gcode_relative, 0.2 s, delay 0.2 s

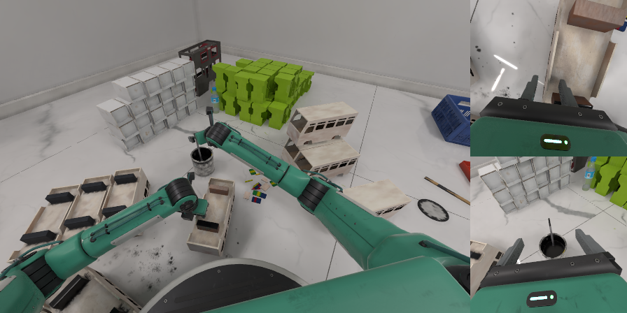R 797 -3 299, 79 28 -54, 34 -94 1, 110. L 495 60 154, 19 -8 -98, -38 -93 0, 44. Head -11 45. Camera 133 -16 806, 69 -14 -71, -20 -98 0

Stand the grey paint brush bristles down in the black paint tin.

T2 G91 G1 X-3.5 Y1.5 Z34.3
